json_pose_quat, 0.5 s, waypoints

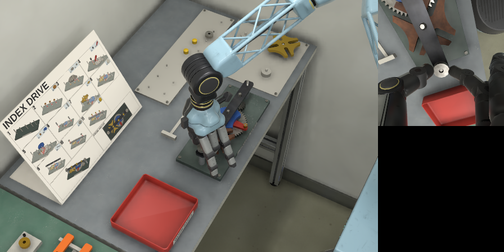R 618 80 88, -3 0 -100, -92 39 3, 26, tips 0 -25 176, 30 98 176, 0 24 178, -30 95 177. Base. Camera 154 940 1371, 32 -54 -78, -86 -51 0
{"arm": {"position": [0.618, 0.080, 0.088], "rotation": [0.010, 0.551, -0.835, -0.009], "gripper": 0.026, "thumb": [0.000, -0.025, 0.176], "index": [0.030, 0.098, 0.176], "middle": [0.000, 0.024, 0.178], "ring": [-0.030, 0.095, 0.177]}, "base": [0.000, 0.000, 0.000]}

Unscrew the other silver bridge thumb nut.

{"arm": {"position": [0.618, 0.080, 0.091], "rotation": [0.007, 0.132, -0.991, -0.008], "gripper": 0.037, "thumb": [0.000, -0.031, 0.176], "index": [0.030, 0.117, 0.165], "middle": [0.000, 0.029, 0.178], "ring": [-0.030, 0.113, 0.166]}}
